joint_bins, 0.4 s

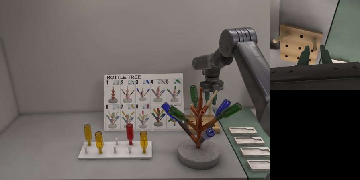R joints 38 67 42 0 71 -5, 571 -486 114, -1 0 -100, -54 -84 0, 27. Torso joints 491. Base. Camera -10 685 712, 64 -67 -37, -73 -68 -5

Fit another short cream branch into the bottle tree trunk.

128 136 130 129 117 127 64 128 128 128 128
